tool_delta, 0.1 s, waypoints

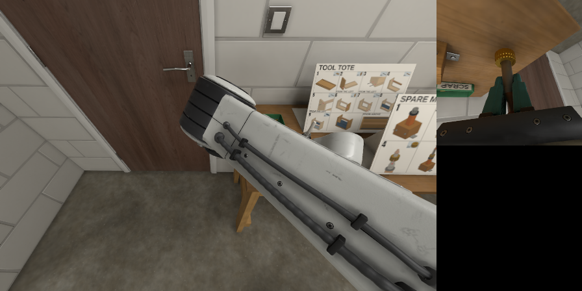R 208 475 350, -43 76 49, -75 0 -66, 17. Base. Head -25 50. Camera 556, 0 77 64, 100 0 0

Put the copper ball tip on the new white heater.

R443480428509499511484 B500500500 E499500
